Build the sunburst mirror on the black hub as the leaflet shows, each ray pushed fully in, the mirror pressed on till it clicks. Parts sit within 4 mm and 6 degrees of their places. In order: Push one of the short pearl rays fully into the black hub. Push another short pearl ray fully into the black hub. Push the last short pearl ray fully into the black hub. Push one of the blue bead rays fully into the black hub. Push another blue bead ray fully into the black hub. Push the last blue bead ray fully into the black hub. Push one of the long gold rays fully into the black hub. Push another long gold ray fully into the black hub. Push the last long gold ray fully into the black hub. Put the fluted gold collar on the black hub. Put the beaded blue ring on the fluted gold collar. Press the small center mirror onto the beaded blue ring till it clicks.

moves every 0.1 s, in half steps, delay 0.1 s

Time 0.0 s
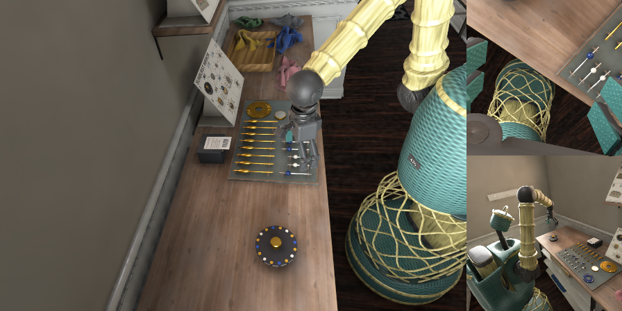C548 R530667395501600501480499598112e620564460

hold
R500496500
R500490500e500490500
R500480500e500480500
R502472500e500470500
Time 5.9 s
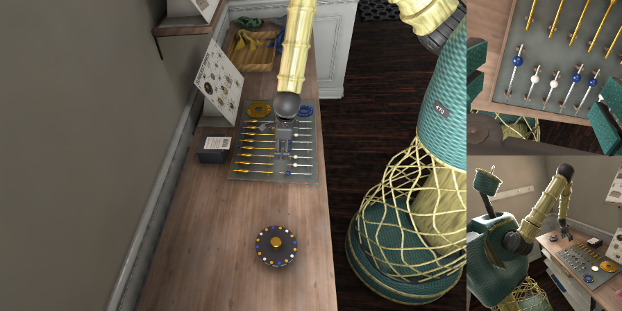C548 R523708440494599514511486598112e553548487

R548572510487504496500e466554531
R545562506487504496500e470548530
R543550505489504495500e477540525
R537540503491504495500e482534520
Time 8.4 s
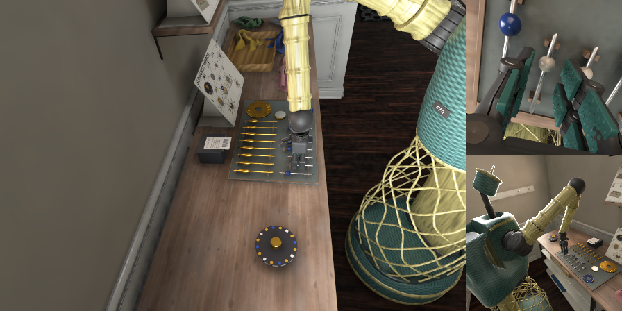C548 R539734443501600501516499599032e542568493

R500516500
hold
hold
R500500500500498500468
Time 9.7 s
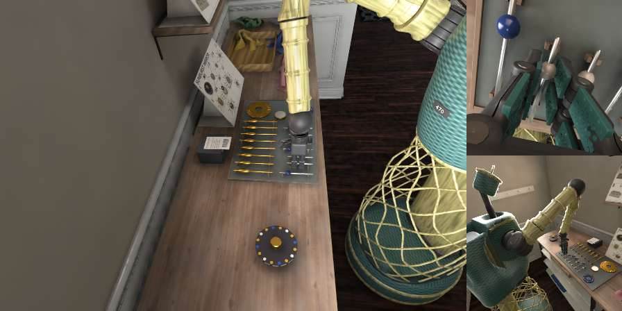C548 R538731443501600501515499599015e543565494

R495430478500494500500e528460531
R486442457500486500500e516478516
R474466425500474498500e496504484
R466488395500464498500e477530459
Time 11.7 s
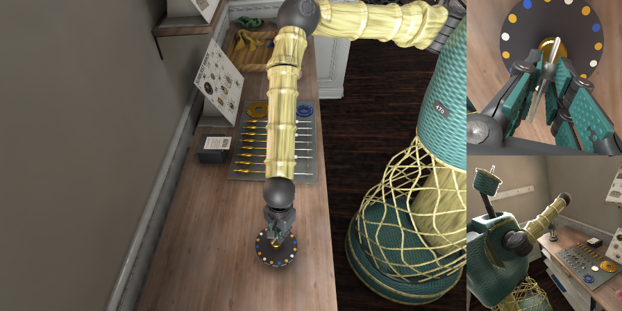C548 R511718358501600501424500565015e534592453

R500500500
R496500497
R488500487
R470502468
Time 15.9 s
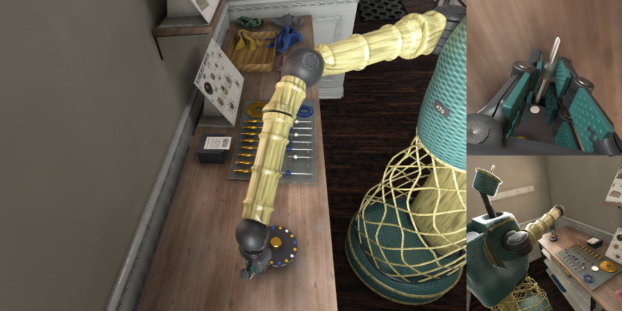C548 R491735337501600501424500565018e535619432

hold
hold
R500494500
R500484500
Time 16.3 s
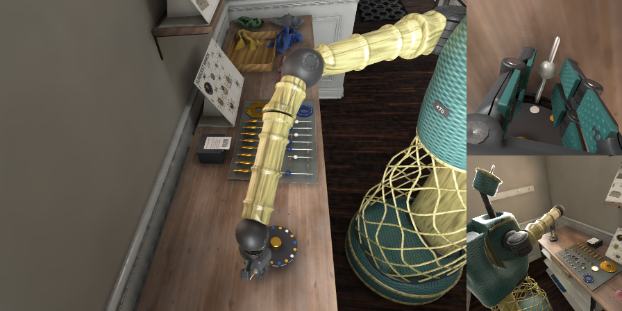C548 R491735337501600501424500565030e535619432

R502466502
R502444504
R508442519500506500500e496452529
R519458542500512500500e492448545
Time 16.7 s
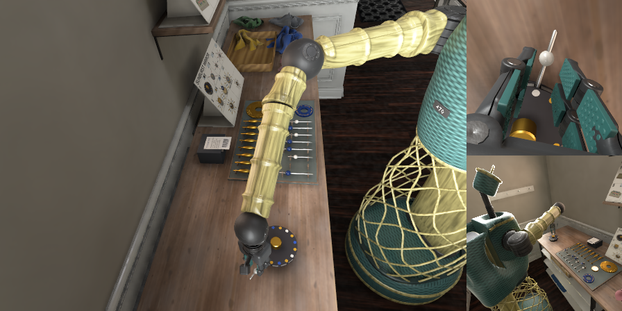C548 R492725339500600501426499567030e534610436

R530480573500518500500e488444566
R541496600500524500500e488440582
R550506619500528498505e491440590
R554508626500532498500e498438591
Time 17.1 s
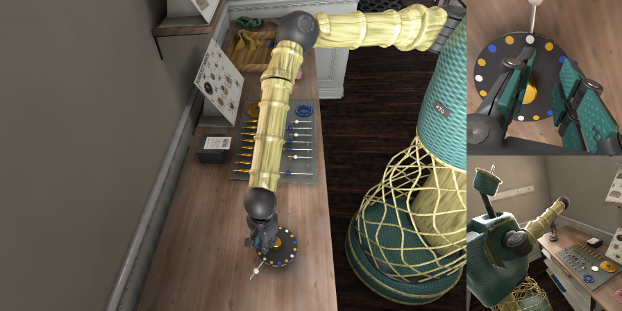C548 R500723360500600501438499578033e532596453

R554508626502532498500e503440586
R555508628502532498500e506446582
R552508626502532498500e512446577
R553508628502532498500e515448573
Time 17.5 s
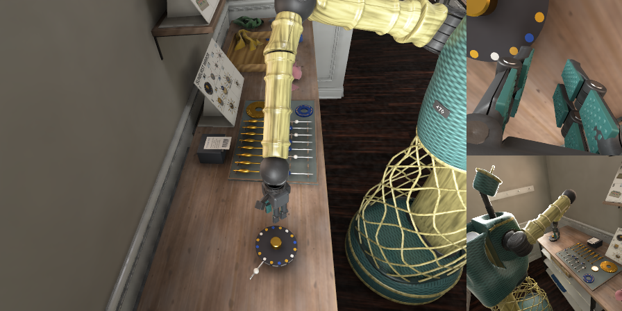C548 R512724387500600500459500591035e534583471

R553508630502532500500e517450572
R555510628502532500503e521452568
R555510628500532498503e522454564
R553508628502532498496e524458559
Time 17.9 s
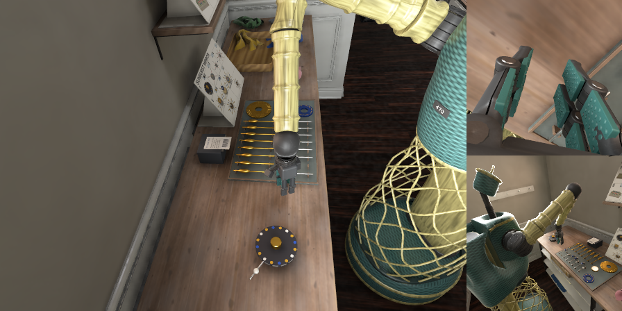C548 R523726412500600500479500598038e538574482

R553508630502534500500e525460557
R554510626502532500500e525466555
R549508615502528498500
R541506598502524498500
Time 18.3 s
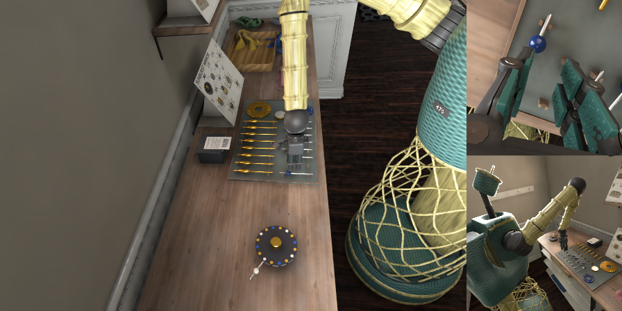C548 R536728443500600500506500600033e545564498

R529506573502518500500e514486532
R517502540502510500500
R508502517502504500500
R501500504502502500500
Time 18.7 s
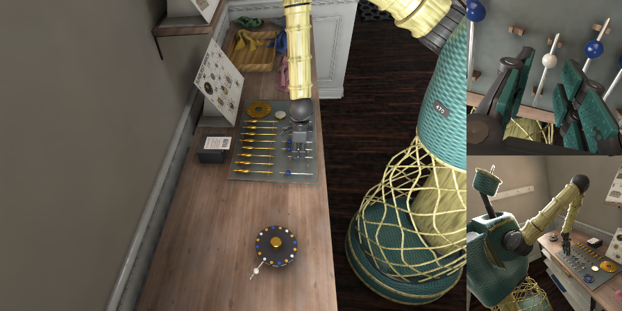C548 R540729454500600500515500599033e547561503

R500500500
hold
hold
R500506500
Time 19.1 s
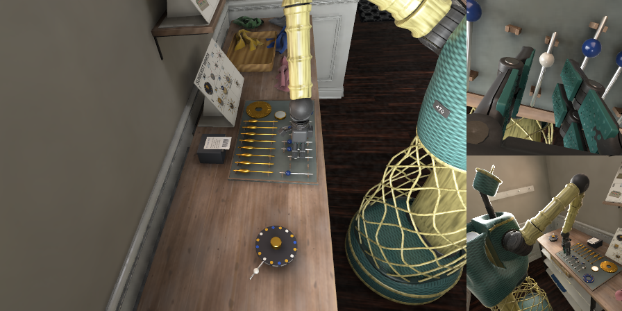C548 R540729454500600500516499599033e547561503

R500514498
R500526498
R500536500
R500530500
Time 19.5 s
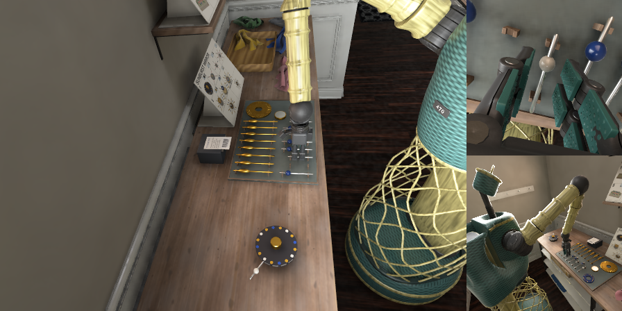C548 R540734454500600501516499599033e544566500

R500518500
hold
hold
R500500500
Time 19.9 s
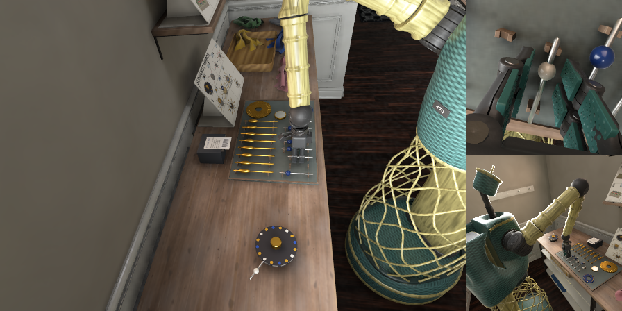C548 R540737454500600501516499599033e543568499

R500500500500500500468
hold
hold
hold
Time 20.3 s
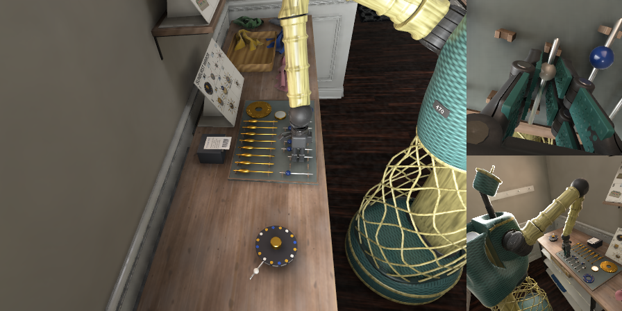C548 R540737454500600500516500599016e543568500

hold
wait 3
R500490500
R500476500e511482511
R502452498500498500500e525464519
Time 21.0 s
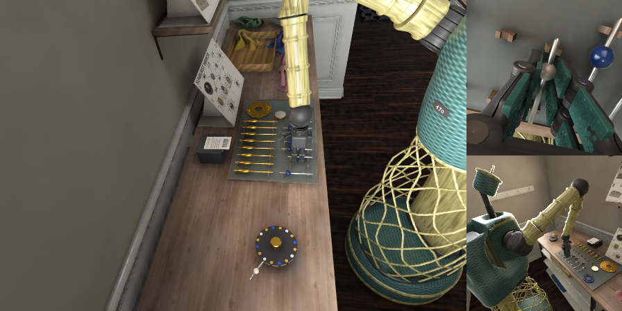C548 R540735454500600501516499599015e544566501

R501436496500496500500e535450524
R501440490500484500500e531458520
R500458482502470500500e518476514
R494478470500452500500
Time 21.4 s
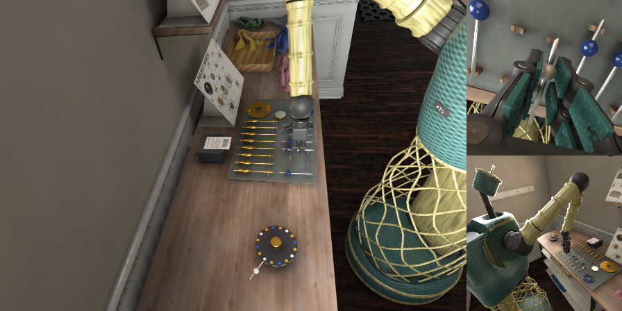C548 R540723452500600500507500600015e550557505

R493494461500438498500
R494500456500432500500
R494500456500428500500e486516486
R496498454500426500500e487520494
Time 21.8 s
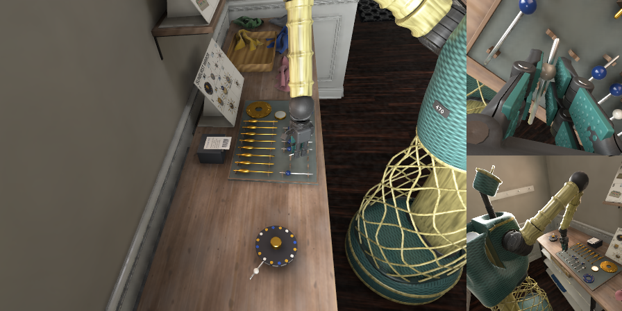C548 R539721444500600501460499592015e548559502

R496500456500426500500e487520490
R494500456498426500500e486518488
R494500456498428500500e486516488
R494500454500426500500e486520486
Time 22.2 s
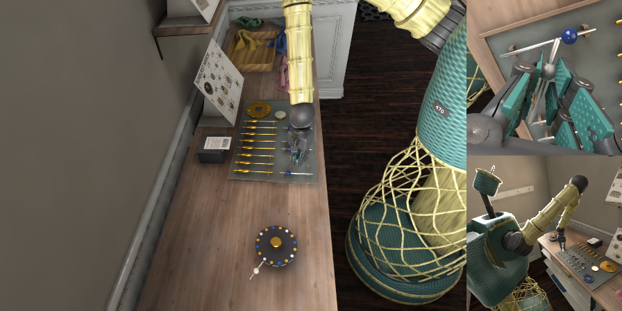C548 R538721434500600500417500555015e545563499

R494500456500426500500e488520487
R494500456498426500500e488520487
R494498456498426500500e487522490
R494498456500428500500e486520486
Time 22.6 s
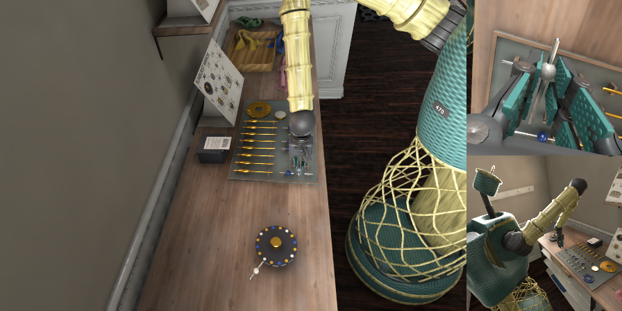C548 R536721425500600500400500502015e542568496

R494500456500428500500e486522484
R496500454498426500500e488522485
R496500454498426500500e488522483
R494500456500428502500e488522483
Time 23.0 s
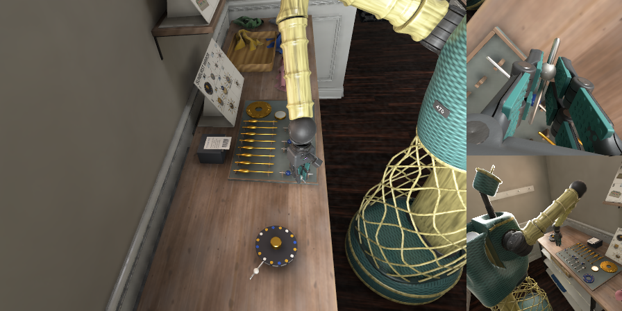C548 R535721415501600500415500447015e539573492

R494500456500428502500e488524483
R494500456500426500500e488524483
R494498456500426500500e488522483
R494500456498426500500e490524481
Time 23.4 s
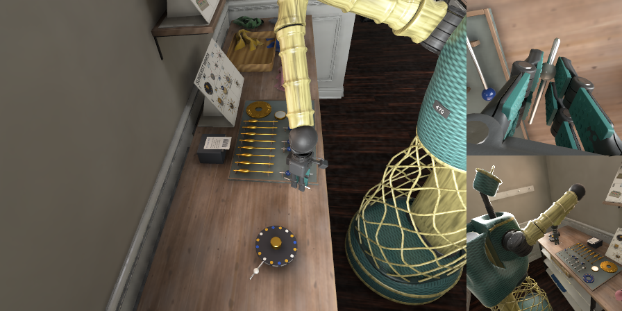C548 R534721405500600500457500410015e536578488

R494500456498428500500e490526481
R496500456500426500500e489524479
R496500456500426500500e490524473
R494500454500426500500e491524477
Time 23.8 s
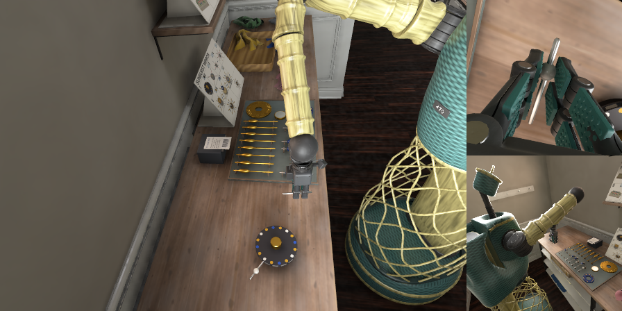C548 R532721395500600500512500401015e534583483

R494500456500428500500e491526477
R495506458500432500500e491524475
R495516464498438500500e491530475
R496532472498454502500e489536477
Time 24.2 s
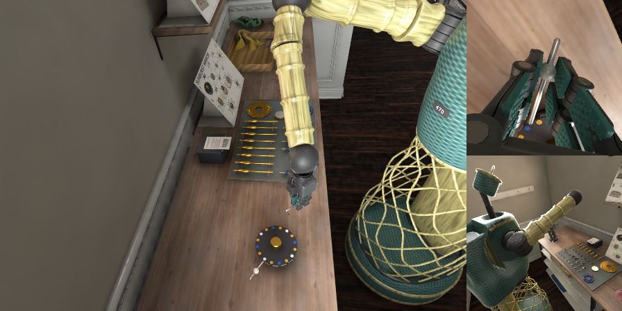C548 R531722386501600501561500421015e532589478

R500548482500472502500e489540475
R496550488500486500500
R495542493
R493526495
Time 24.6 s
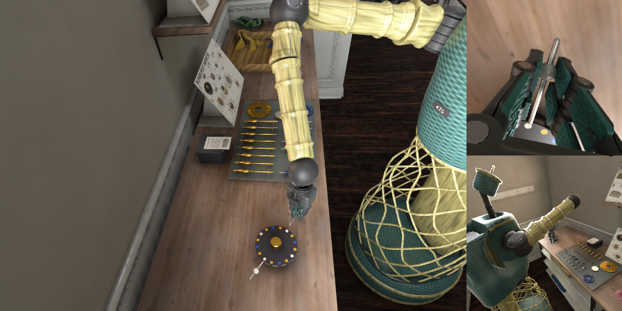C548 R530732382500600501575500434015e530597473

R495512495
hold
hold
hold
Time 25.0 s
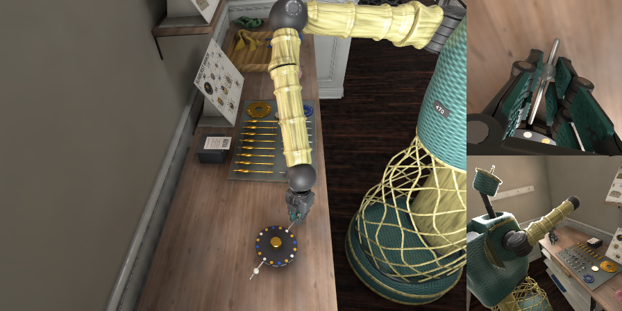C548 R529735381500600501575500434015e529599472

R500498500498498502500
R500498500497498504500
R502498502495500505500
R504498501495500505500
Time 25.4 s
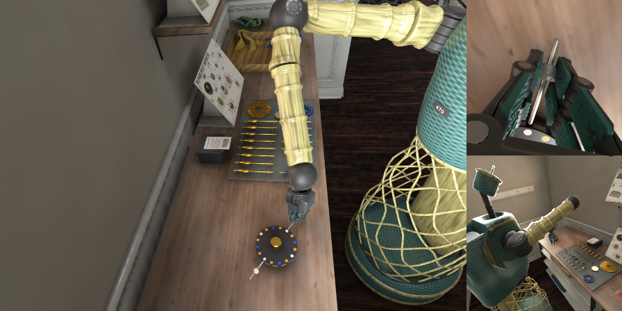C548 R530734381498600498575500434015e530597473

hold
R500500502496500502500
hold
hold
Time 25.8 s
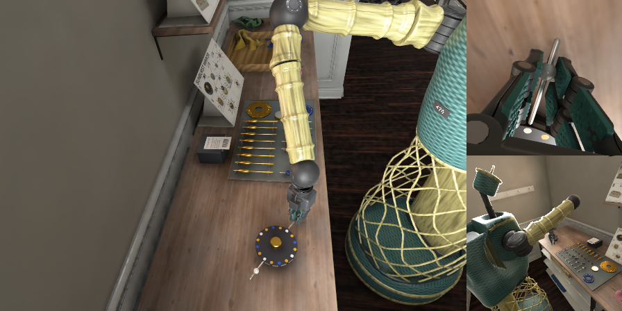C548 R530734382496600495575500434015e530596474

hold
R499500496
R499500494
R497500492
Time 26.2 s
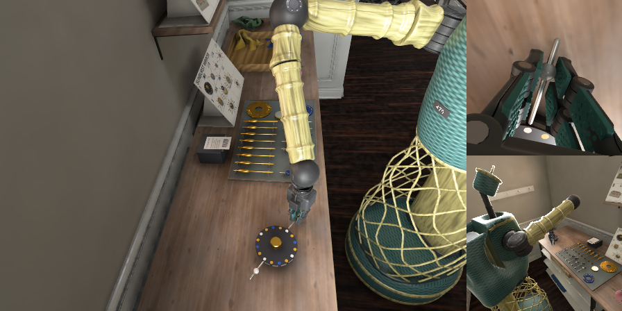C548 R530734381496600495575500434015e530597473

R493498493
R493498493
hold
hold
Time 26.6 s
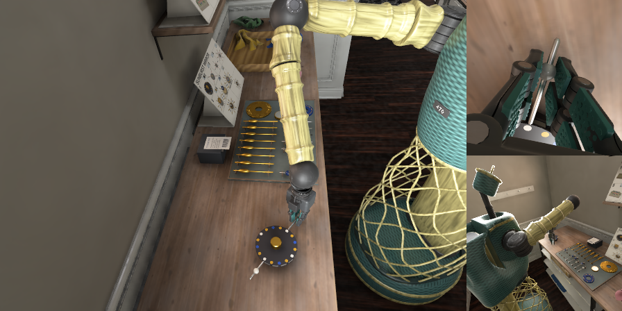C548 R529734380496600496576500435015e530597473

R498500498e499504504
R500500502e499502508
R503500506e501498506
R507498507e501496506
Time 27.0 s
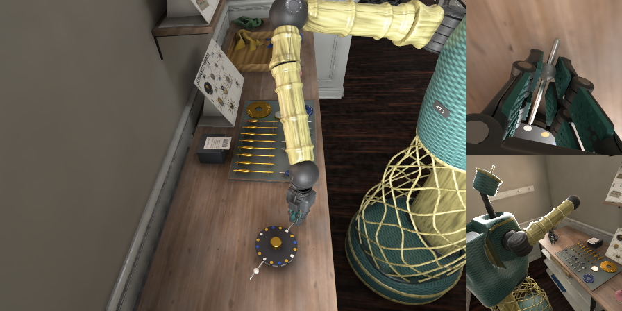C548 R529735381496600495575500434015e530597473

Re500498502
R502500502
hold
hold
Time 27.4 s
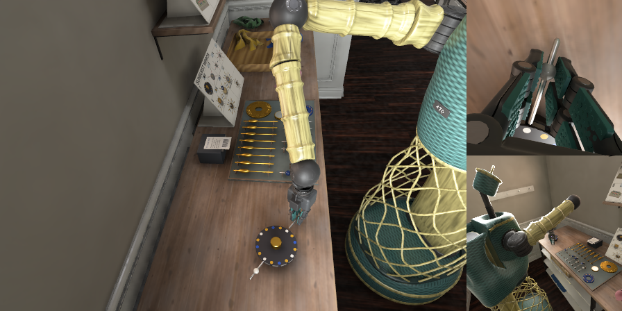C548 R530734382496600495575500434015e530597474

R500500500502500500500
R500500498504500498500
R500500498505500495500
R500500498505500495500
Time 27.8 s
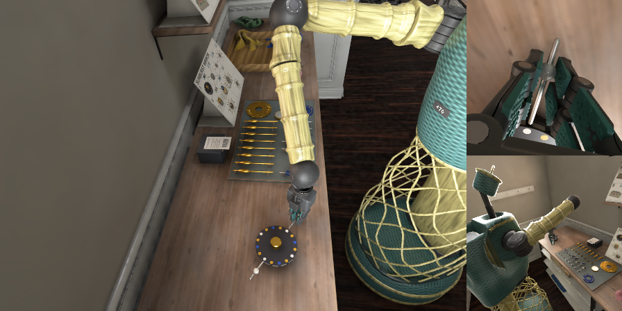C548 R530734381498600498575500434015e530597473

R498500498505500495500
R498500498
hold
hold
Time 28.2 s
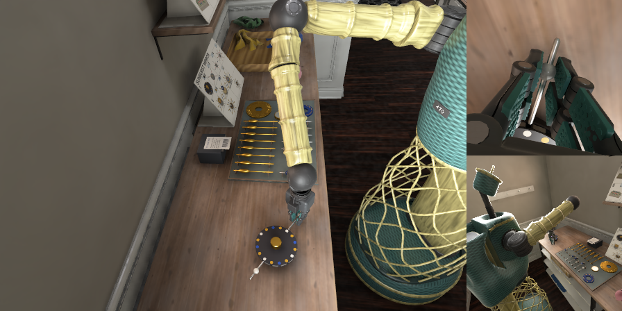C548 R529735381500600500575500434015e530598472

hold
R500500498
R498500496
R495500493
R493500491
R493500493
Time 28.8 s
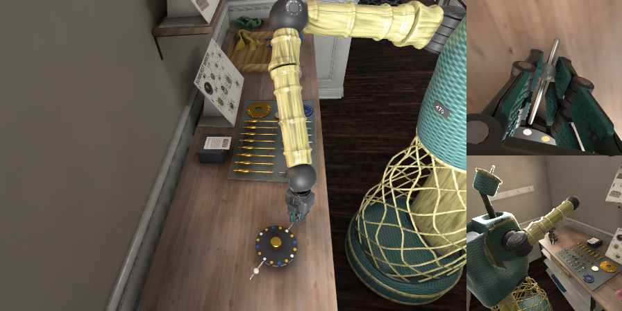C548 R529735380500600500576500434015e529599471

hold
R500498498
hold
R500500498
hold
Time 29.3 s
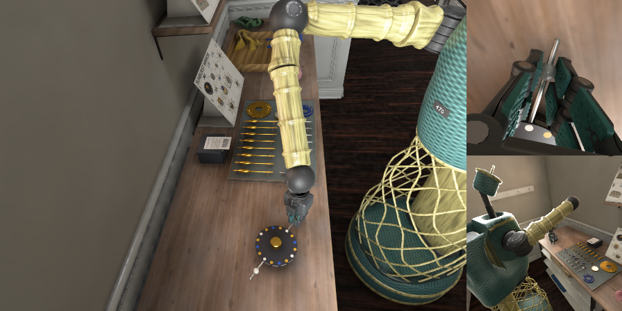C548 R528735379500600500575500434015e529599471

hold
R500500498
R497500494
R490500487
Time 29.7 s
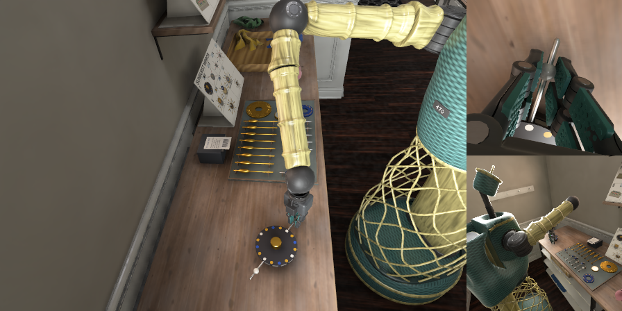C548 R527735379500600500575500434015e529599470

R484498482
R481498478e498514488
R483500478
R488500485
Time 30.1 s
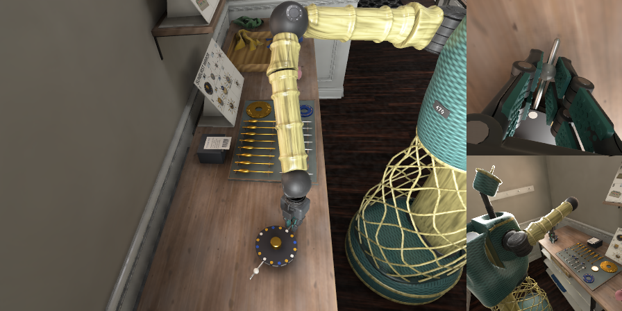C548 R524735374500600500575500434015e529602467

R493500493500500500500
hold
R496500497
hold
hold
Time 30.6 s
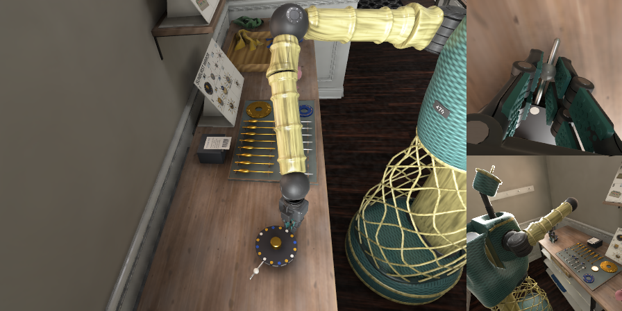C548 R523735374500600501576500435015e529602467

R498498496500502500515
hold
hold
hold
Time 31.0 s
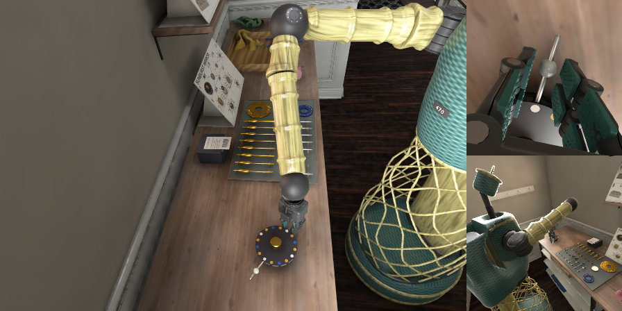C548 R523735373500600501575500434031e529602467

R500496502
R500486502
R500468500
R500446500e506466515
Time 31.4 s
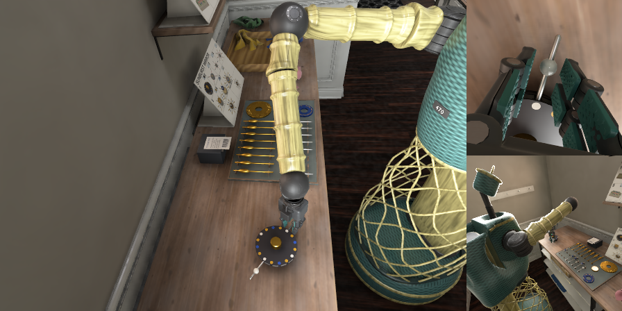C548 R523731374500600501575500434031e530599468

R503442508500508500500e507462523
R505456522500522500500e508464527
R509478535500538500500e506474530
R511492551500554500500
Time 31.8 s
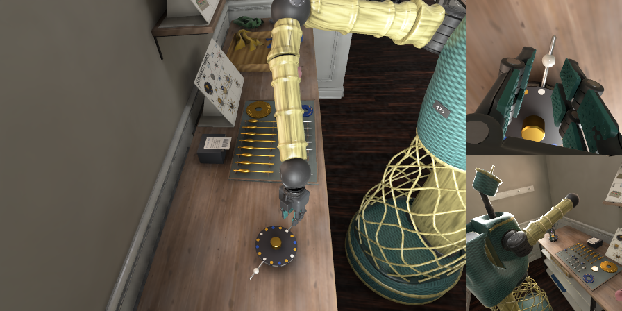C548 R524722378500600500563500422031e531592474

R512502561500562500504
R512502565500568498500e509472539
R512504565500570498500e509476541
R513506567500570500500e511474537
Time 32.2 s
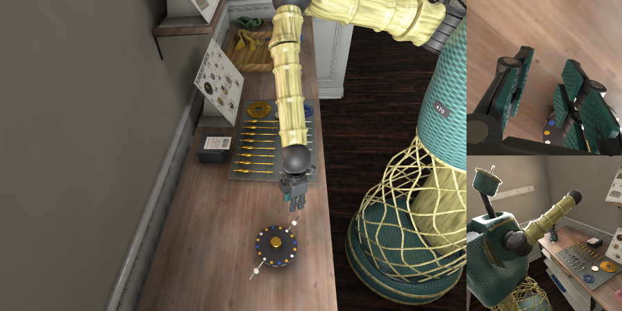C548 R527722392500600500517500401035e533585482

R515504567502570500500e511474537
R515502567502572500500
R515504567500572500503
R515504567500570500500e515474536
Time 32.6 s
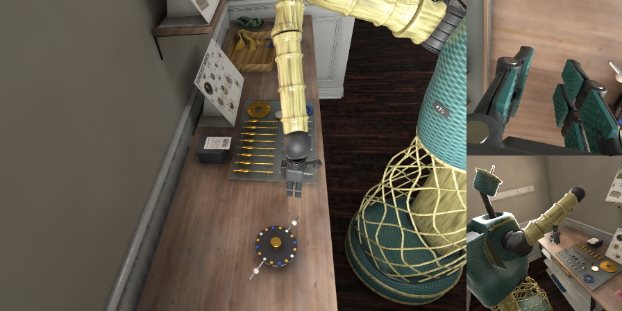C548 R530723407500600500463500407036e536578490

R513504567500570498496e513480541
R513504569500572498500e515478536
R513504567502572500500e516474528
R515504567502570500500e516478530
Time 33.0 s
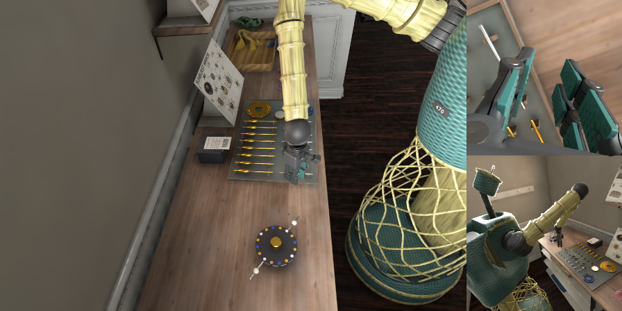C548 R532724421500600499424499435032e539574496

R514504565502570500500e514482534
R513504567502570500500e515484536
R513504567500570500500e517484536
R515504567500572500500e517484538
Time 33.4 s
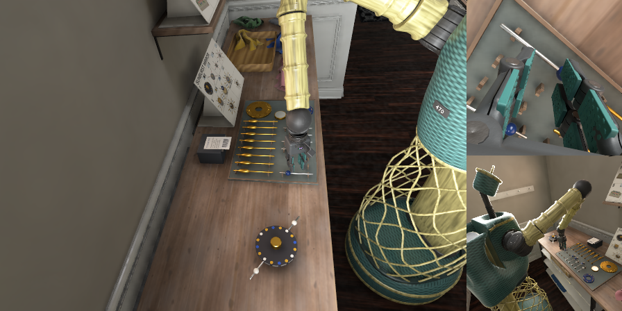C548 R536725437500600500400500490032e543569506

R515504567502572500500e517488542
R515502567502570500500e518492544
R513504567500570500500e519494550
R515504567500570500500e521496552
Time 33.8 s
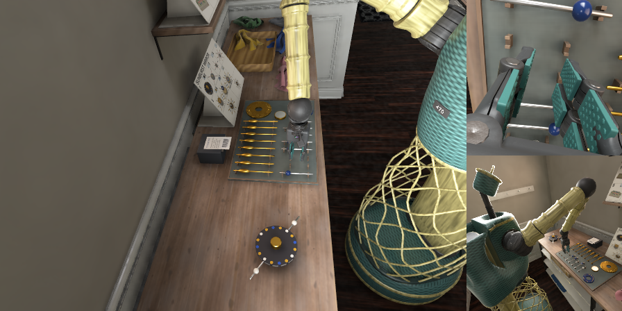C548 R539726452500600500410500544032e547567517

R515504567502572500500e523498555
R515504567502572498500e524504561
R513504567500570500500e527506565
R513504567500570500500e531506567
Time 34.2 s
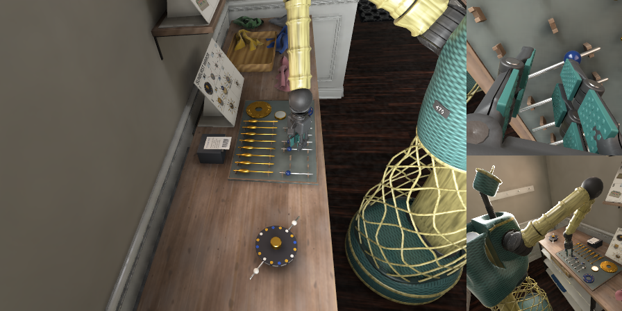C548 R542727467500600500446500584032e553568531

R515504567502572500500e533510568
R515504567502570500500e535512570
R512504561502564500500e534512564
R510504549500552500500e531512554
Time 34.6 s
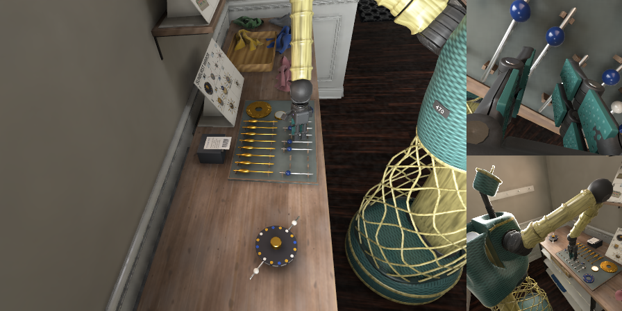C548 R545728481500600500496500600032e561571546

R509502535500538500500e525508539
R505500520502522500500e512504519
R503500506
R500498500500502500500
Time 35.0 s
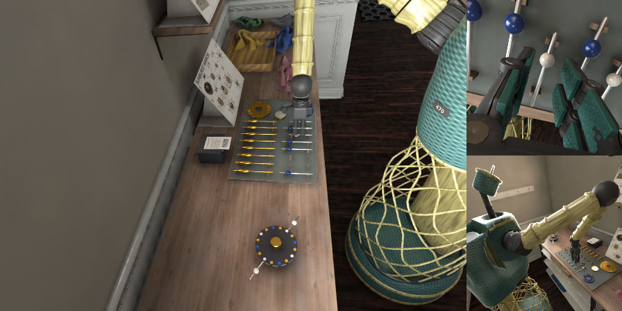C548 R546729487500600500515500599032e565572552

hold
hold
hold
R500506498
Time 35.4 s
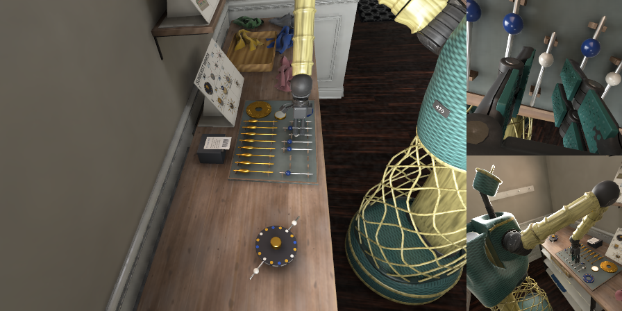C548 R546728487500600500516500599032e565572553

R502514498
R502526500
R500536500
R498530500
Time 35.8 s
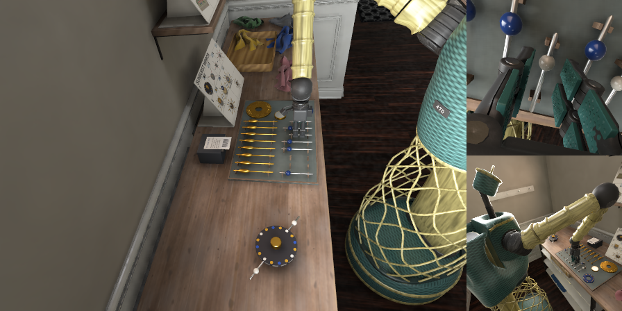C548 R546734487500600500516500599032e562576551

R500518500
hold
hold
hold
